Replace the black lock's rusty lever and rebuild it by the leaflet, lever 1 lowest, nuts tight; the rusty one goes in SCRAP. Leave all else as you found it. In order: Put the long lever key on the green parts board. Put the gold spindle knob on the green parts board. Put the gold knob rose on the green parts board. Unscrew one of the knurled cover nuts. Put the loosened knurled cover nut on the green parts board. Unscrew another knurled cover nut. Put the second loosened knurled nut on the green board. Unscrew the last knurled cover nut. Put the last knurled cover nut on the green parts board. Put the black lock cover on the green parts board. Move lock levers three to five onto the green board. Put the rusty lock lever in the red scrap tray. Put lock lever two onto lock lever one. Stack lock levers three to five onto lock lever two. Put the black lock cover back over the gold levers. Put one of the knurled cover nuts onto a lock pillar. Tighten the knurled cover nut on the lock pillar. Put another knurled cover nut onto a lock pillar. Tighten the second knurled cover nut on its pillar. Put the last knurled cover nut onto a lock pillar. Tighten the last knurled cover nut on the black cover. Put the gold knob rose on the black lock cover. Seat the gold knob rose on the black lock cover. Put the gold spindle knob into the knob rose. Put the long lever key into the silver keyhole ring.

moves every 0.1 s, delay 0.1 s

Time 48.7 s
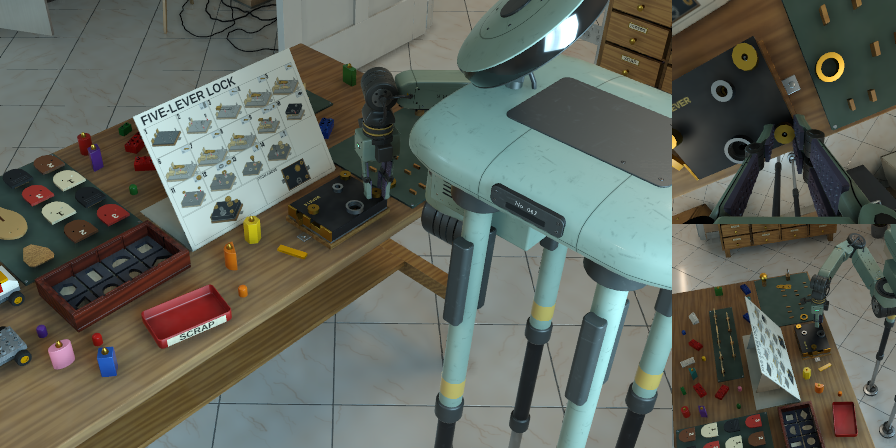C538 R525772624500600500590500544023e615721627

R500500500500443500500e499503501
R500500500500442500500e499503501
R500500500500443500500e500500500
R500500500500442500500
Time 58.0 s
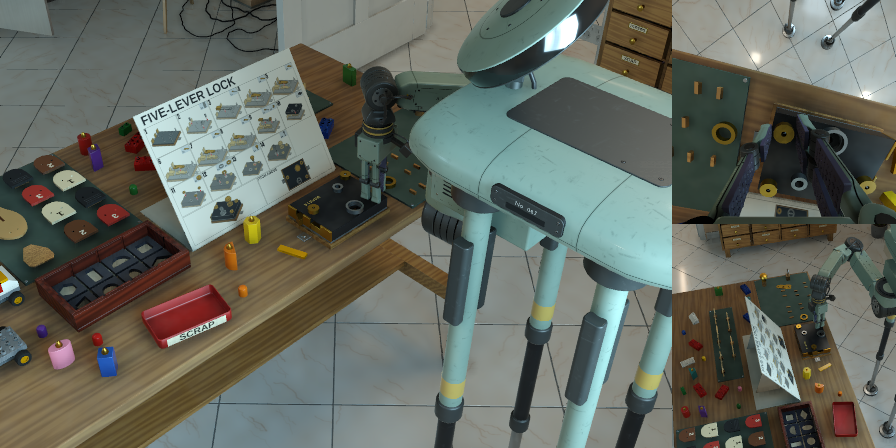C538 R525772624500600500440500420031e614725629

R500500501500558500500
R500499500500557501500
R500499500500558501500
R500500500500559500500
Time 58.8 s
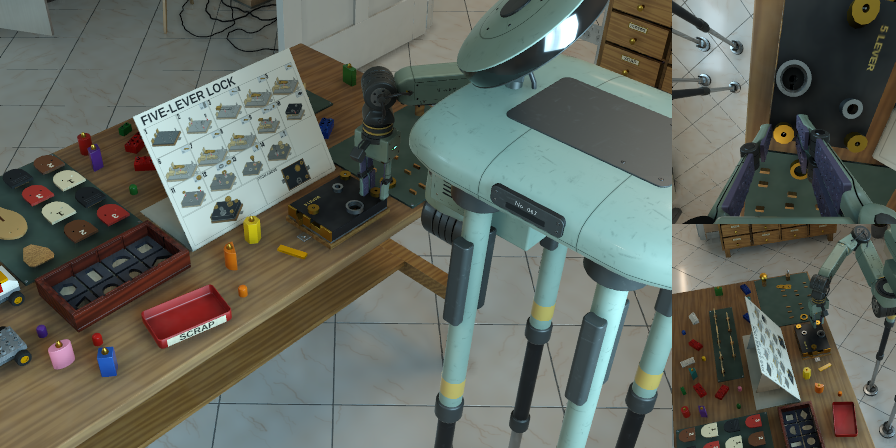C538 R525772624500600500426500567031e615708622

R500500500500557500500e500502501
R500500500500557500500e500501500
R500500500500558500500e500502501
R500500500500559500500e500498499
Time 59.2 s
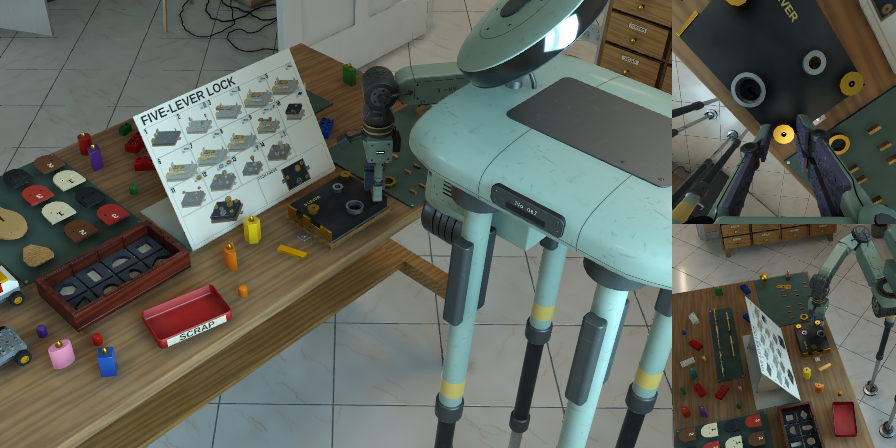C538 R525772624500600500499500600031e616708622

R500500500500557500500e500500500
R500500500500557500500e502503501
R500500500500558500500e500501501
R500500500500559500500e500500500
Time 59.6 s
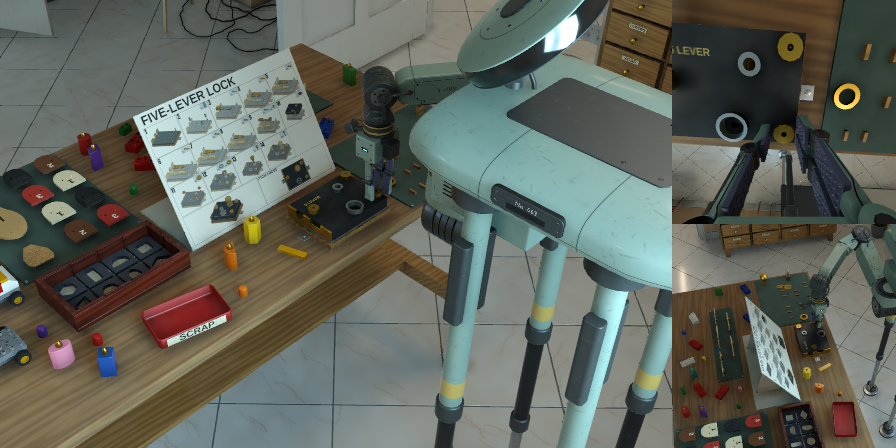C538 R525772624500600500573500568031e616708622

R500500499500559500500e500498499
R500500500500558500500e500505502
R500500500500558500500e500498499
R500500500500558500500e501501500
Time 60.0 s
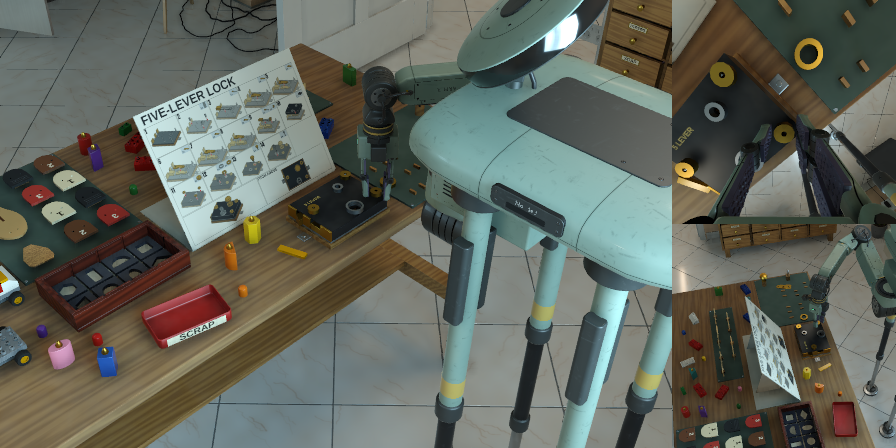C538 R525772624500600500598500482031e616709622

R500500500500559500500e499495498
R500500500500554500500
R500500500500535500500
R500500500500514500500
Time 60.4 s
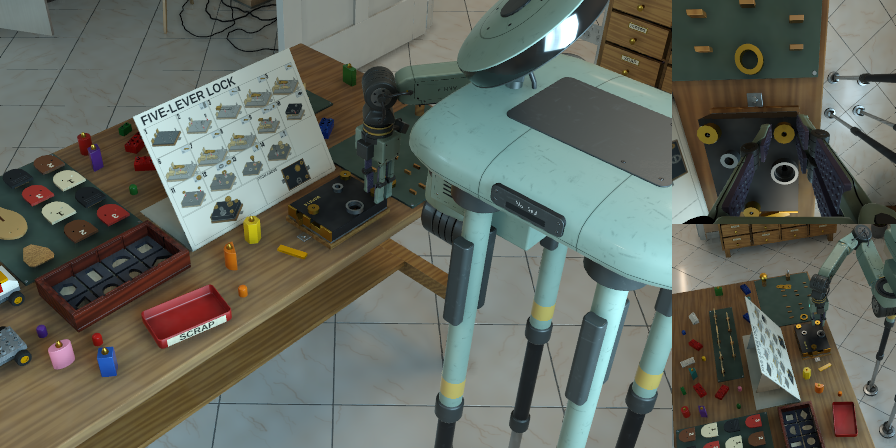C538 R525772624500600500562500422031e616706621

hold
hold
R500500500500499500483
R500500500500494500500
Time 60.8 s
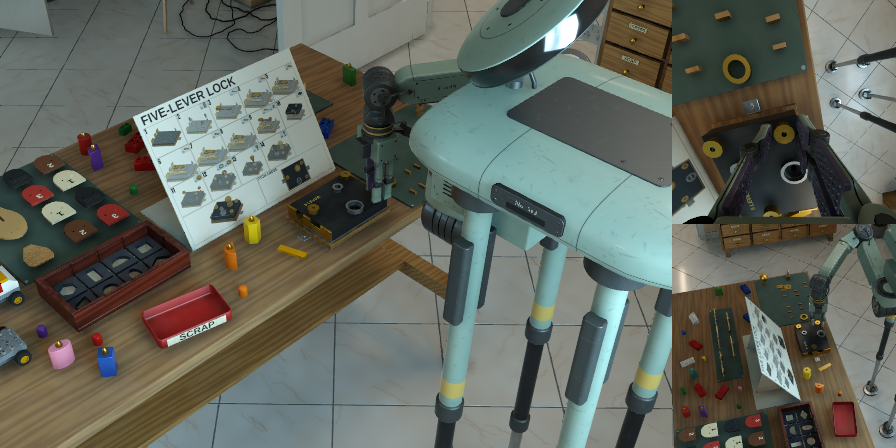C538 R525772624500600500552500414031e615704620

R500500500500475500500
R500500500500455500500
R500500499500444500500e501529512
R500500499500443500500
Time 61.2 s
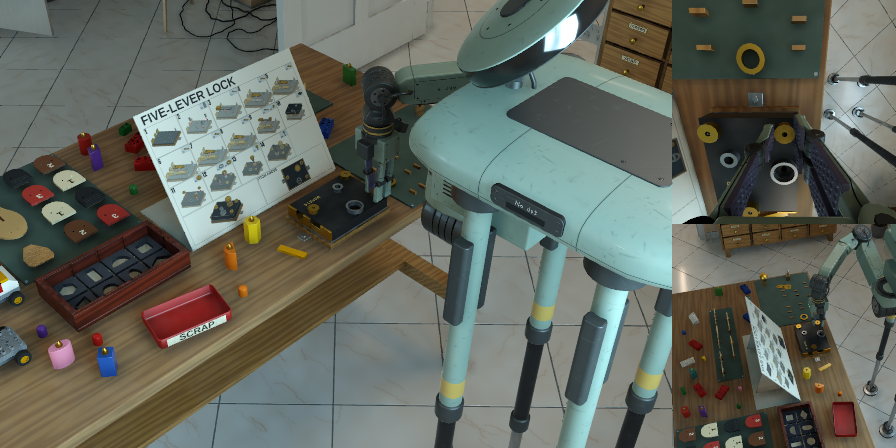C538 R525772624500600500577500436023e616708622

R500500500500443500500
R500499500500441500500
R500499500500441500500
R500499500500443500500
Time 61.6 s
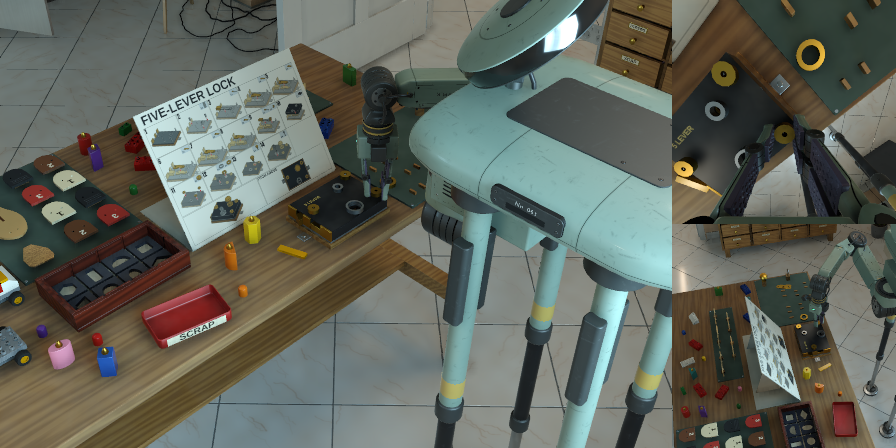C538 R525772624500600500599500514023e615719626

R500500500500442500500e499508503
R500500500500442500500
R500500500500442500500e501497499
R500499500500441500500
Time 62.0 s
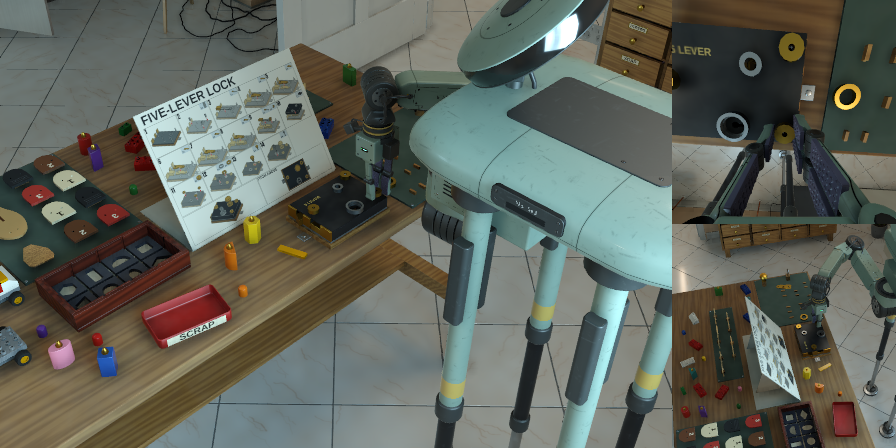C538 R525772623500600500557500582023e614725628

R500499500500442500500e500499500
R500499501500441500500e500500500
R500499501500441500500e501493498
R500500501500443500500e500497499
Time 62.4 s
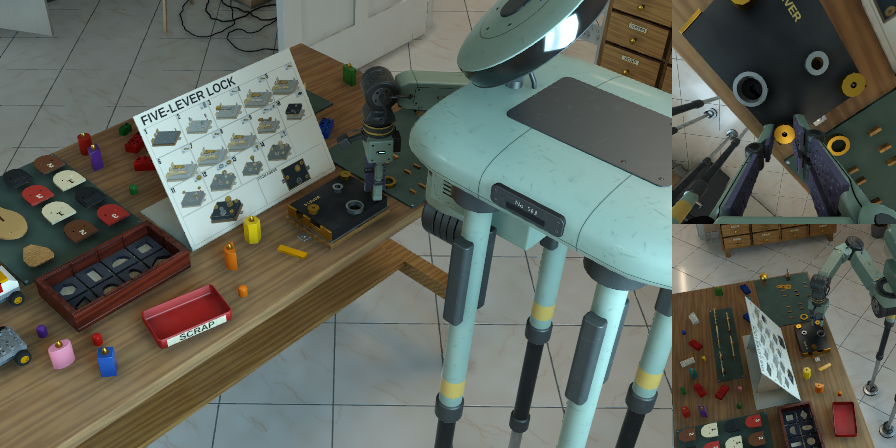C538 R525772623500600500477500597023e614725628

R500500500500442500500e499502501
R499499500500442500500e500501501
R499499500500442500500e500501501
R499499500500441500500e501495499
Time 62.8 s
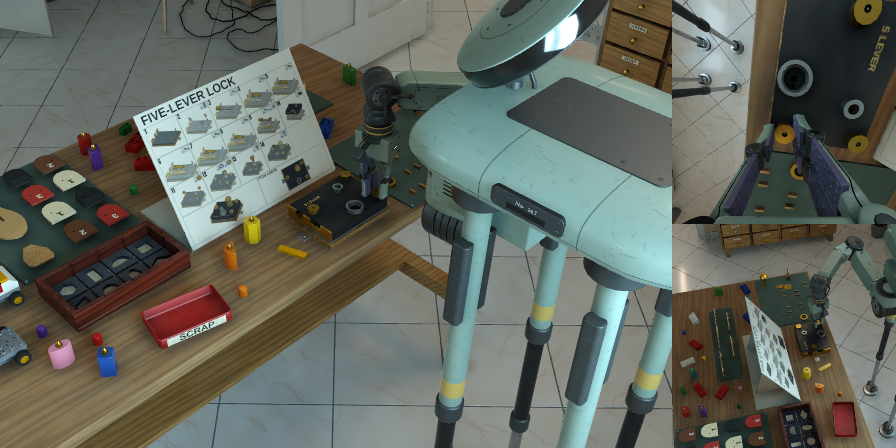C538 R525772624500600500413500550023e614725628

R499499500500441500500e500502501
R499500500500441500500e501496499
R499500500500441500500e499501501
R499500500500442500500e500495499
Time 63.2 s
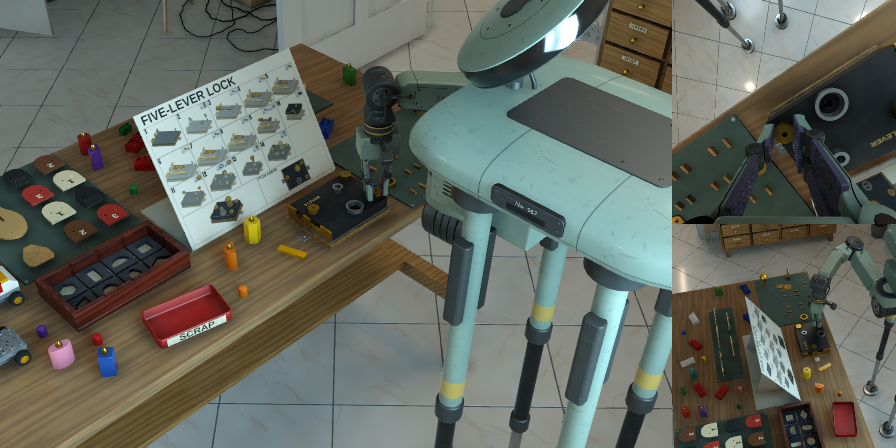C538 R525772624500600500405500469023e614725628

R499500500500442500500e499502501
R499500499500446500500
R499500499500465500500
R499500499500485500500
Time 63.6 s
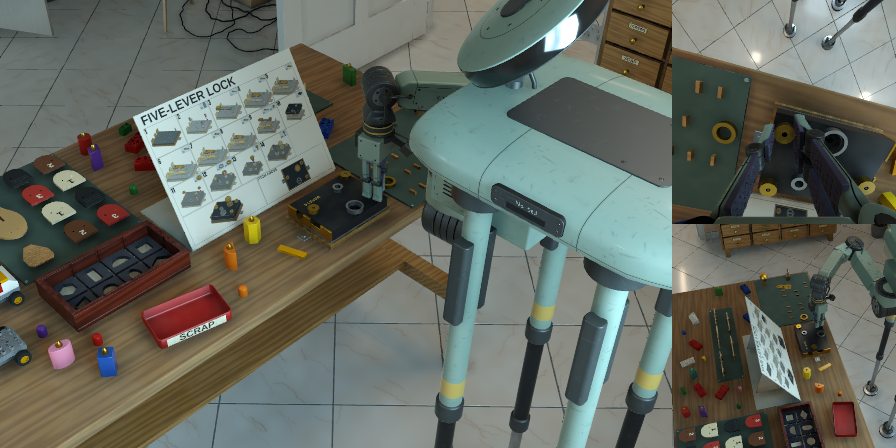C538 R525772624500600500457500410023e614726629

hold
hold
R500500499500501500510
R500500499500506500508
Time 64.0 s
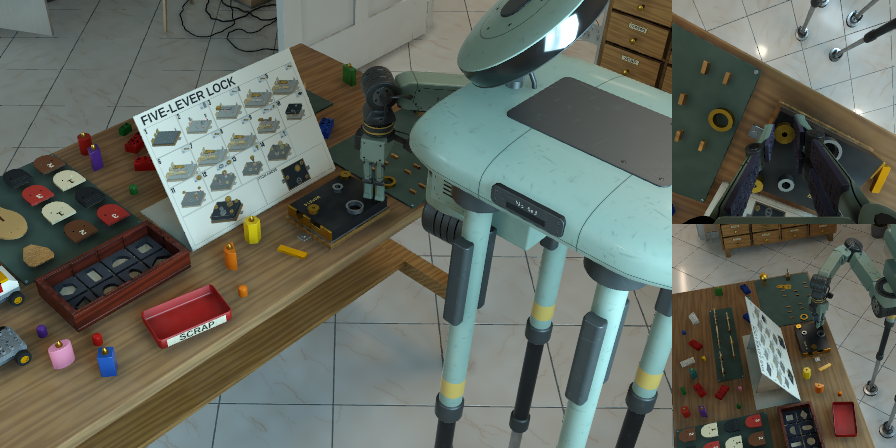C538 R525772624500600500470500405023e614728629

R500500500500525500500
R500500500500545500500e504478493
R500500500500557500500
R500499500500557500500
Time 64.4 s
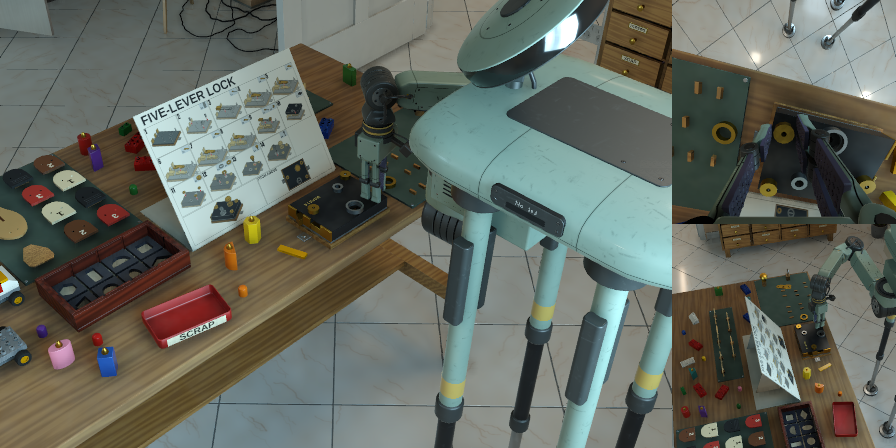C538 R525772624500600500440500420031e615723628

R500500500500558500500
R500500500500558500500
R500500500500558501500e502472487
R500500500500559501500e502483491
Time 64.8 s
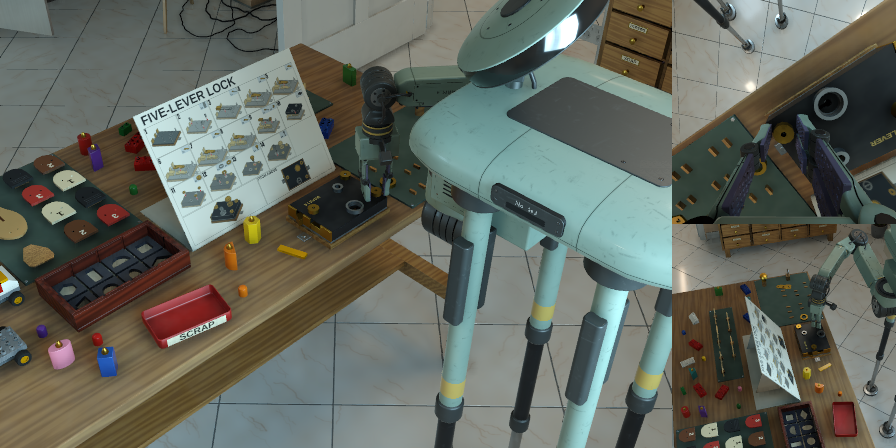C538 R525772624501600500401501490031e615713625

R501500500500558500500e501493496
R500500500500558500500e500500500
R500499500500558500500e501498499
R500500500500559501500e500504501
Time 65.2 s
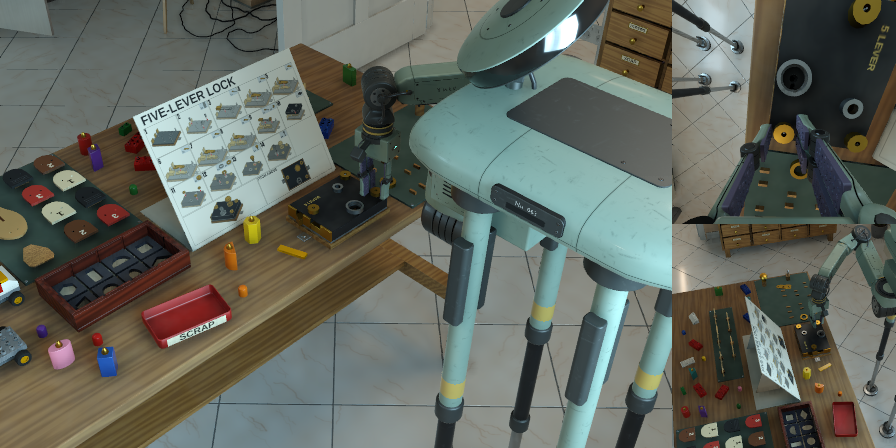C538 R525772624500600500425500566031e615708622

R500500500500558500500e501498499
R500500500500558500500e500502501
R500500500500558500500e500500500
R500500500500559500500e500502501
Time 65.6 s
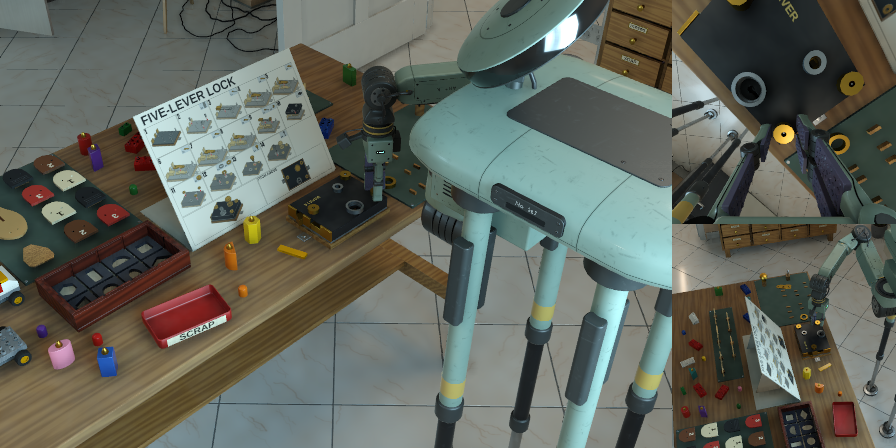C538 R525772624500600500499500600031e616708622

R500500500500558500500e500498499
R500500500500558500500e500501500
R500500500500558500500e500497499
R500500500500558500500e500499500
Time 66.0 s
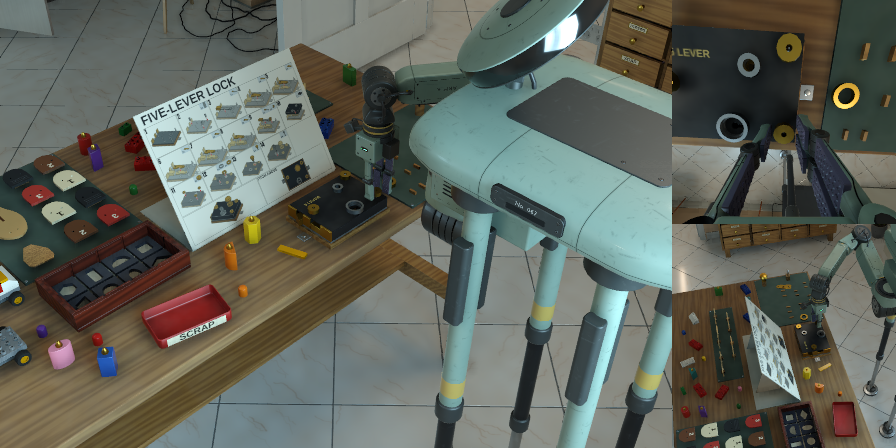C538 R525772624500600500574500567031e616708622

R500500500500558500500e500503501
R500500500500558500500e500501500
R500500500500558500500e500500500
R500500500500558500500e499495498
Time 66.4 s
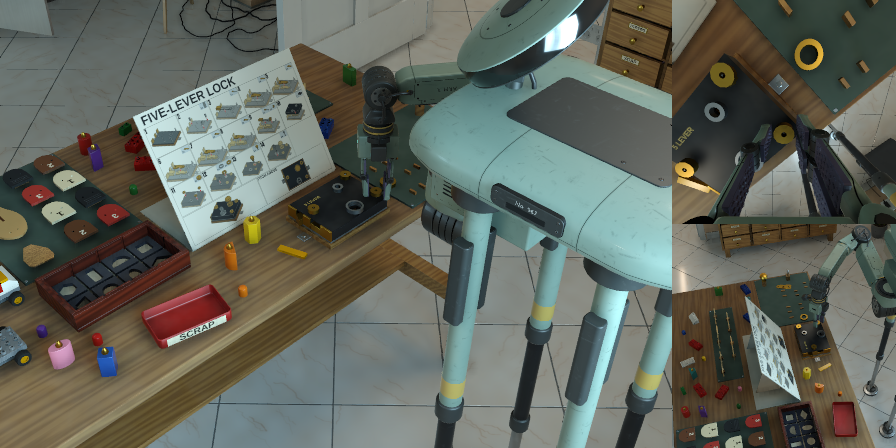C538 R525772624500600500600500491031e616708622

R500500500500558500500e499499500
R500500500500554500500e499500500
R500500500500536500500
R500500500
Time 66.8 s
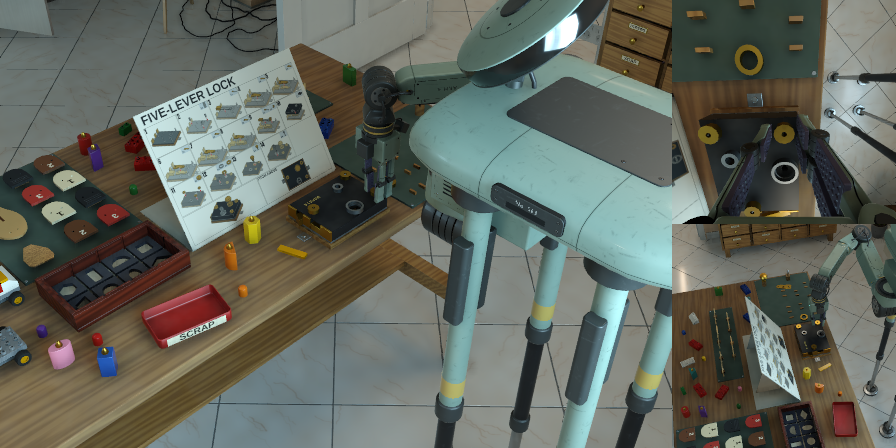C538 R525772624500600500562500421031e616708622

hold
R500500500500500500500
R500500500
hold
R500500500500500500483
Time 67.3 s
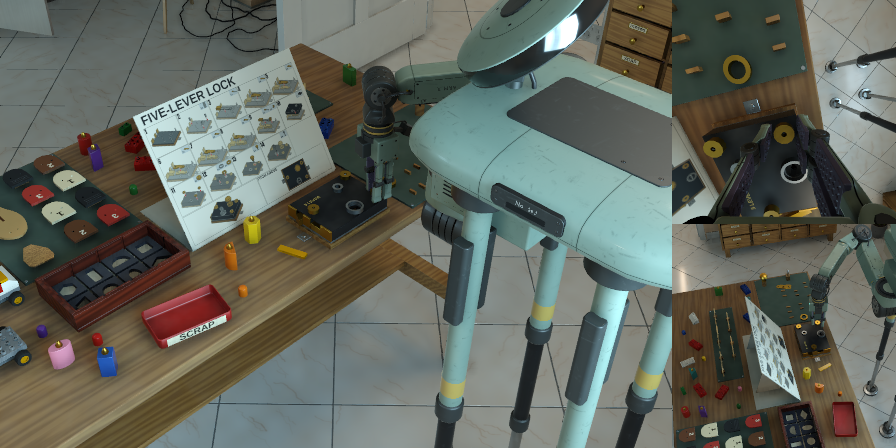C538 R525772624500600500552500414031e616707621

R500500500500499500500
R500500500500494500500
R500500499500475500500
R500500499500455500500e500523510
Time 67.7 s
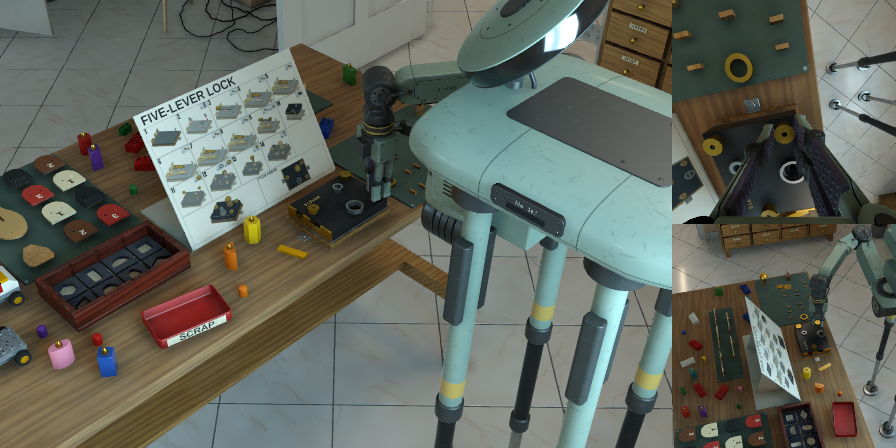C538 R525772624500600500558500418023e616707622

R500500500500445500500
R500499500500441500500
R500499500500442500500
R500499500500443500500e496528510
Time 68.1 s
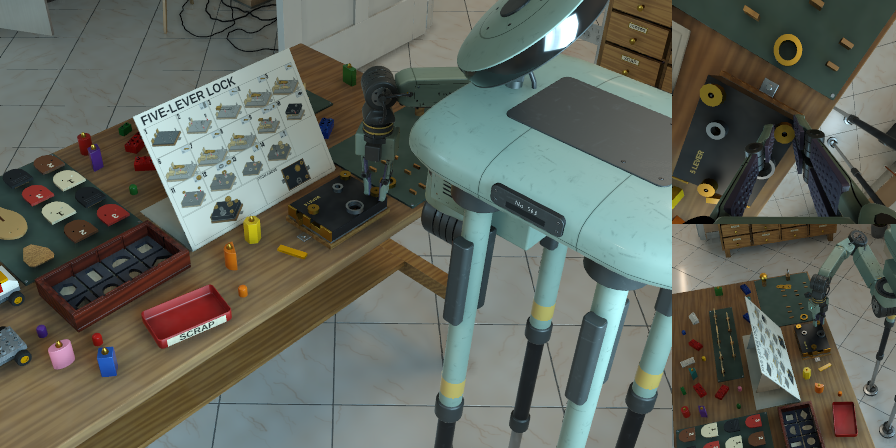C538 R525772624500600500598500482023e615717626

R500499500500441500500e497523508
R500499500500442500500e499506502
R500499500500443500500e500499500
R500499500500441500500e501494498
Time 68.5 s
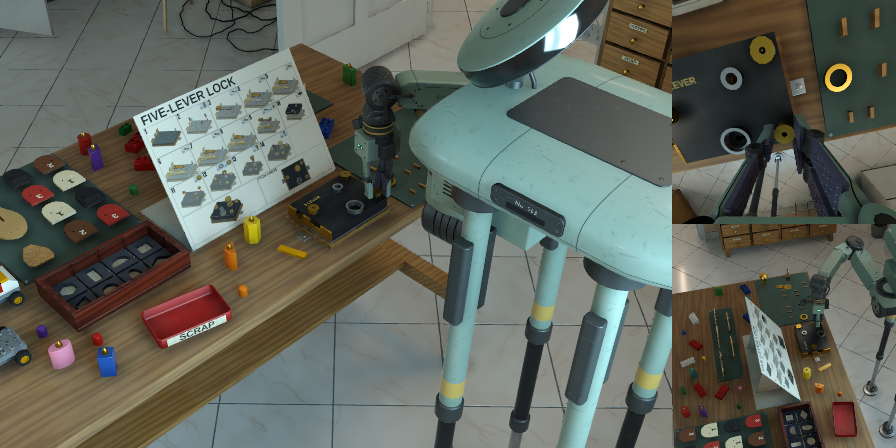C538 R525772624500600500573500569023e614724628

R500499500500441500500
R500499500500441500500e500499500
R500499500500443500500e499502501
R500499500500441500500e501493498
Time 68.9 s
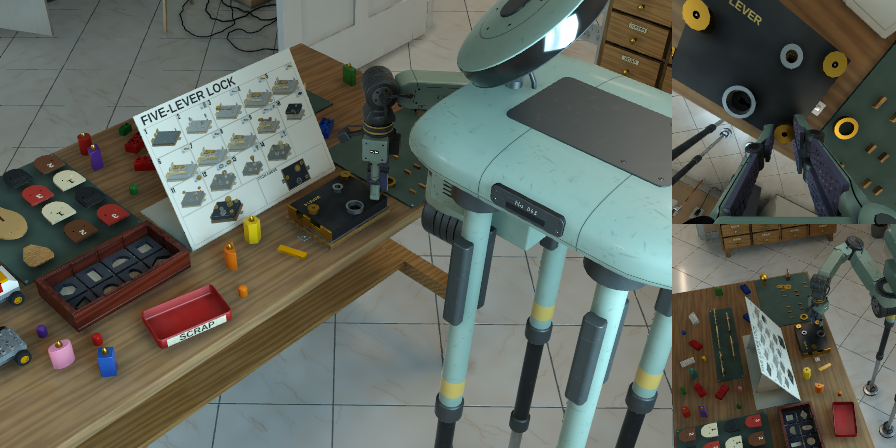C538 R525772624500600500508500600023e614725628

R500499500500442500500
R500499500500442500500e500499500
R500499500500442500500e499499500
R499498500500443500500e500494499
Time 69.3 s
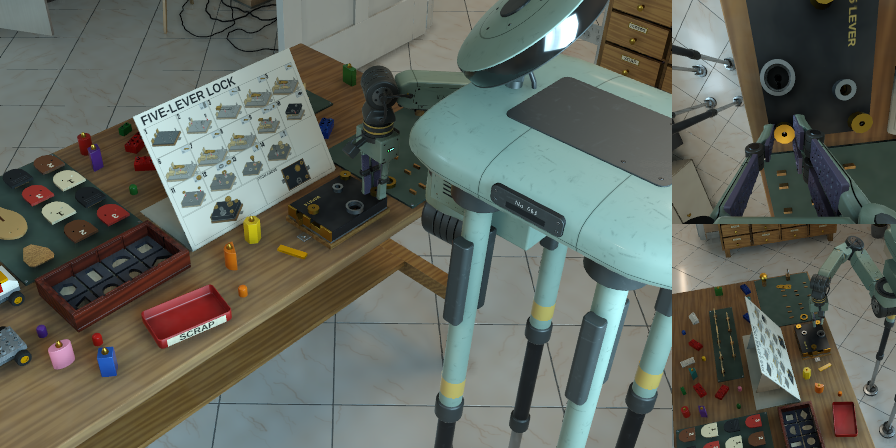C538 R525772624500600500431500573023e614725628

R499498500500442500500e500498500
R499498500500441500500e498503502
R500499500500442500500e500500500
R500500500500442500500e501501500
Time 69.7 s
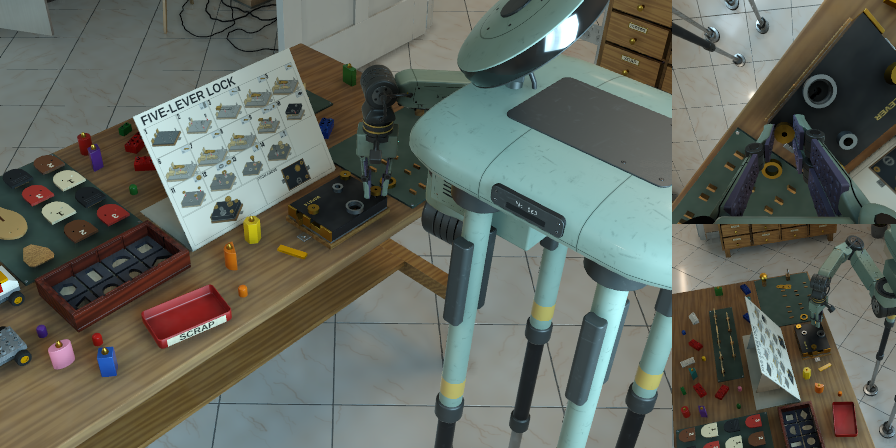C538 R525771624500600500401500489023e614724628

R500500500500442500500e501498499
R500500500500442500500e499504501
R500500500500441500500e500498499
R500500500500445500500e500500500
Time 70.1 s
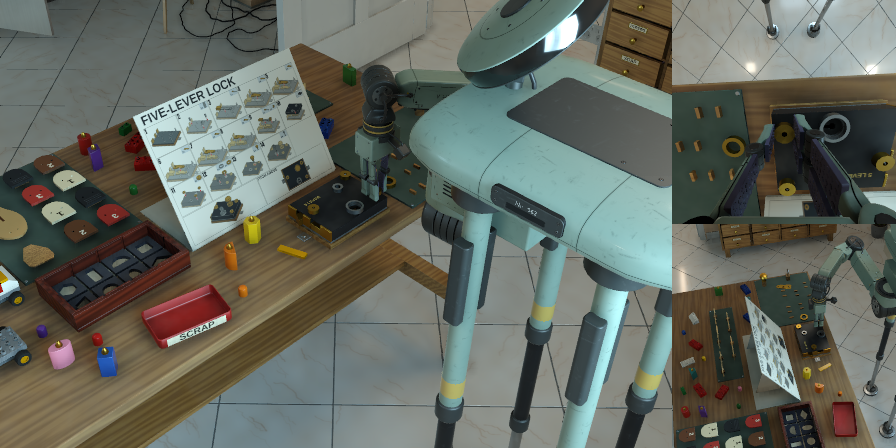C538 R525771624500600500434500425023e614725628

R500500500500466500500
R500500500500486500500
hold
hold
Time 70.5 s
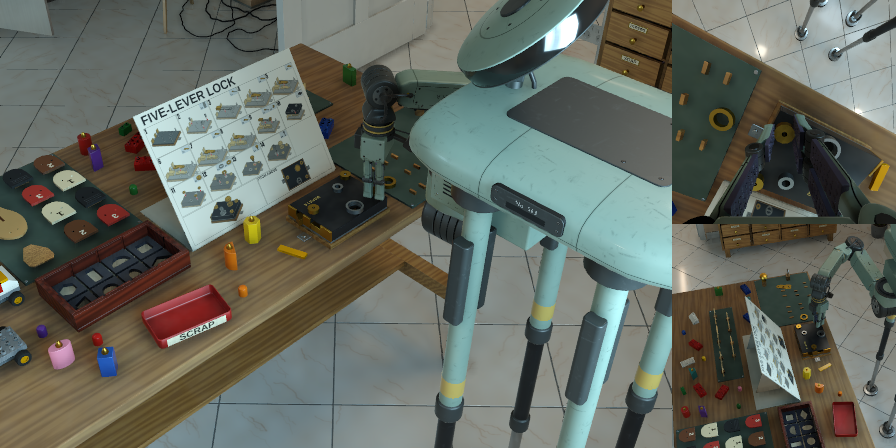C538 R525771624500600500470500405023e614725628

R500491500
R500483500500502500500
R502478502500510500500
R505479505500520500500
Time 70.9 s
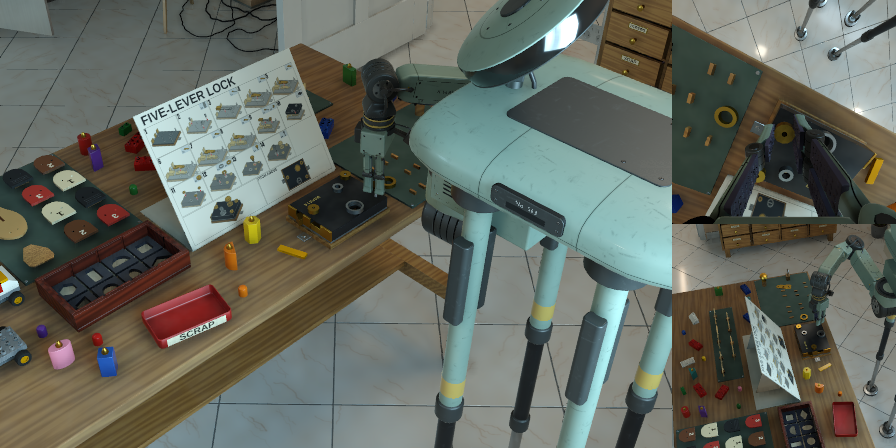C538 R525767624500600500467500406023e614724628

R508487508500533500500
R510496511499543500500e511480484
R511501513500550500500e512477481
R511503513500552500500e512479481
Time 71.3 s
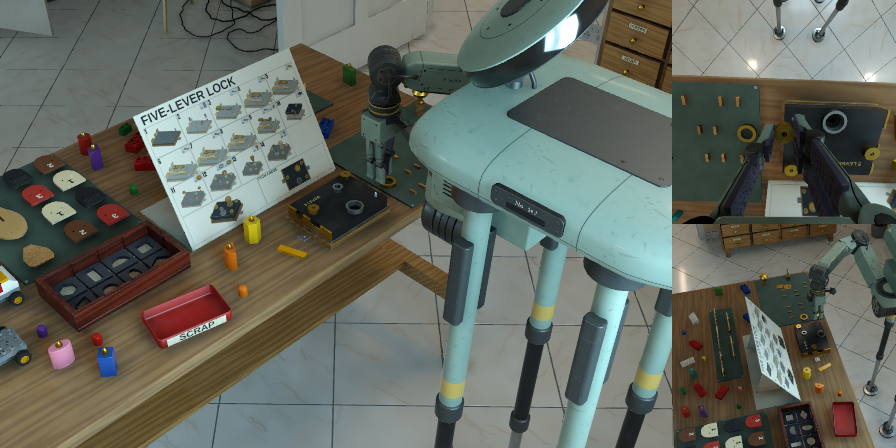C538 R529762628500600500426500433023e617716624

R512504512500552500500e509481482
R512505512500551500500e509481482
R512504513500552500500e508491487
R511504513500551500500e507499492
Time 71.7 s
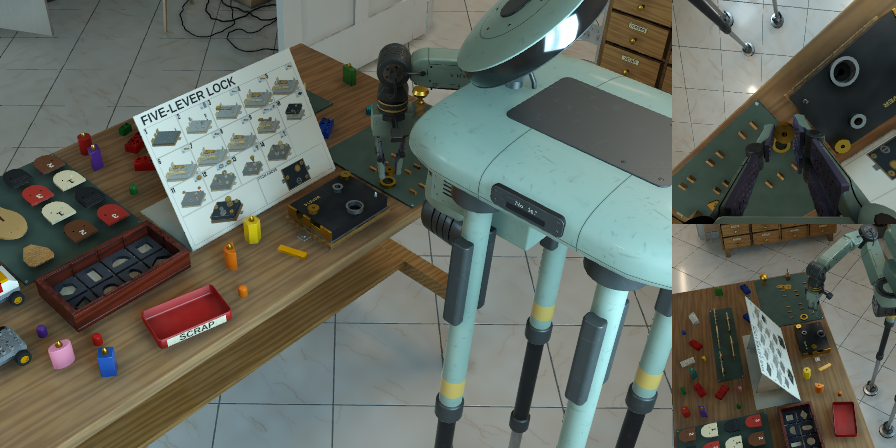C538 R533764633500600500400500502023e621708616

R511505513501551500500e507500493
R512505513501552500500e507504494
R512504512500551500500e506500493
R512504512500551500500e505502494
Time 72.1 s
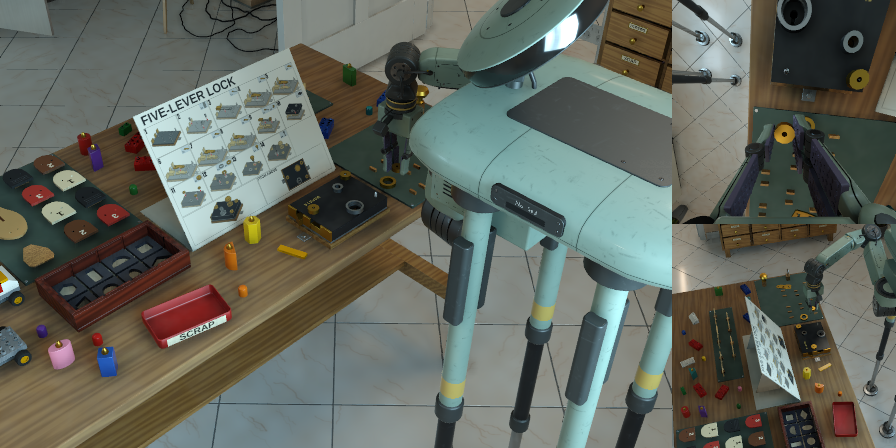C538 R538766638500600500427500569023e625708613

R511504512500552500500e505502495
R511504513500552500500e503497494
R512504513500553500500e504502496
R511504512501551500500e504503496
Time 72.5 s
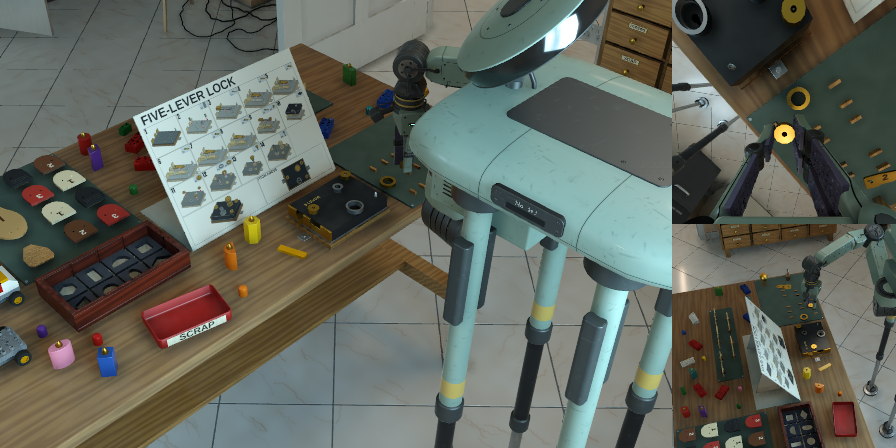C538 R543768644500600500493500600023e627708611

R511505513501552500500e504500495
R512504513500552500500e503503497
R512504512500551500500e503502497
R511505512500550500500
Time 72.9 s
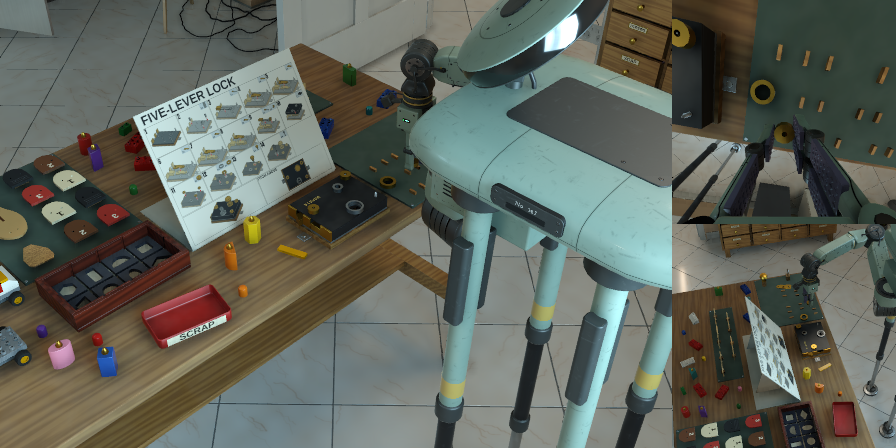C538 R547770649500600500563500578023e628709609

R509508511500544500500e501500498
R508513508500535500500e504512501
R505520505501522500500e503517504
R502524502e502513504
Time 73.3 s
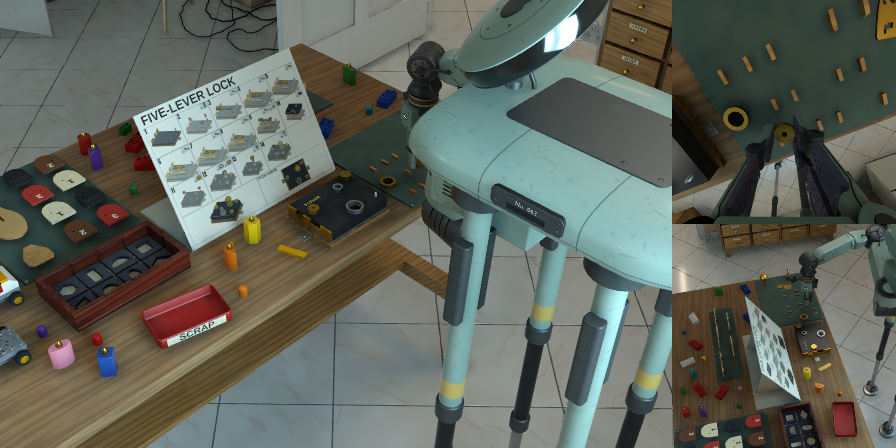C538 R551775653500600500596500528023e630712609

R499521500500502500500
R500515500
R500507500
hold
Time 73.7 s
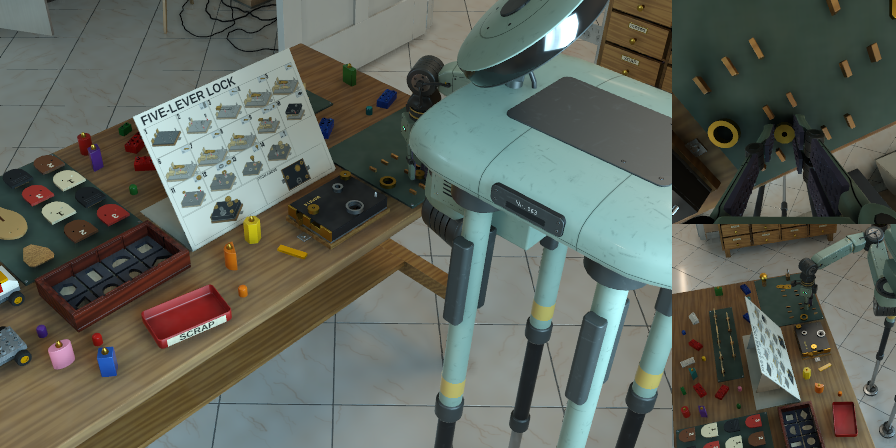C538 R551782654500600500596500526023e630715610

hold
R500500500500500500512
hold
hold
hold
